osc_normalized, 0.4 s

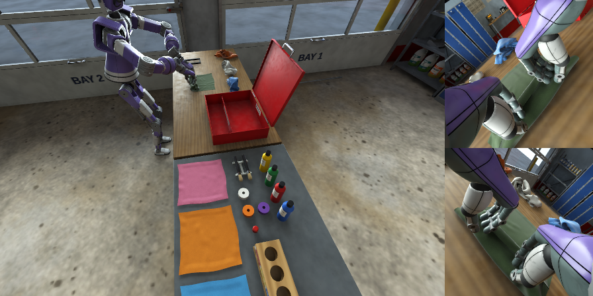R 469 -114 896, 0 0 -100, 92 39 0, 6, tips 15 36 124, 21 58 125, 4 58 125, -12 57 122. L 458 -10 896, 0 0 -100, -96 29 0, 6, tips 15 -37 124, 21 -58 126, 4 -57 125, -13 -58 122. Base. Camera 578 -1569 1734, 6 64 -76, 99 -12 -2

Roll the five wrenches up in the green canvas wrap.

[0.059, -0.002, 0.001, -0.008, -0.010, 0.013, 0.86, 0.000, 0.000, 0.000, 0.000, 0.000, 0.000, 0.000, 0.000, 0.000, 0.000, 0.000, 0.000, 0.047, -0.002, 0.006, 0.000, 0.000, 0.000, 0.88, 0.000, 0.000, 0.000, 0.000, 0.000, 0.000, 0.000, 0.000, 0.000, 0.000, 0.000, 0.000, 0.000, 0.000, 0.000]
